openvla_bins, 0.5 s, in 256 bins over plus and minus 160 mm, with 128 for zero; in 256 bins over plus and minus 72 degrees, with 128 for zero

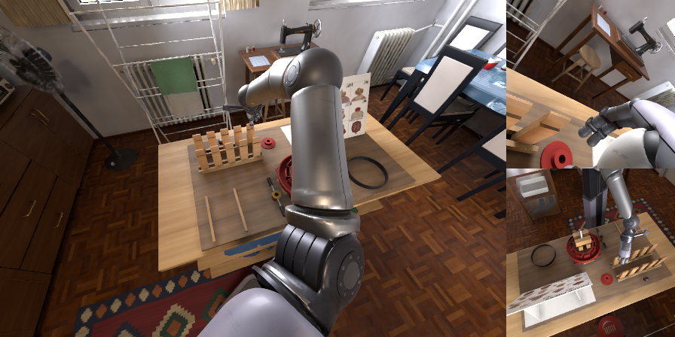R 1 -197 755, 2 60 80, 24 -78 58, 31, tips 12 17 104, 20 61 106, 5 61 105, -8 34 55. Base. Head -46 53. Camera 684, 0 -60 -80

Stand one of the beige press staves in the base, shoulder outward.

88 123 155 129 98 100 100 128 128 128 128 128 128 128 128 128 128 128 128 128 128 128 128 128
